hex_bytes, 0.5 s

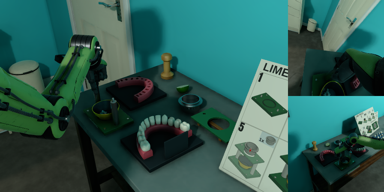R -200 501 916, -1 100 1, 7 -1 100, 6, tips 14 32 125, 17 60 126, 6 44 69, -10 41 62. Base. Camera 589, -4 51 86, 100 7 0

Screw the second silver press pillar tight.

800800800800800800E1376170283C8338F183D800800800800800800800800800
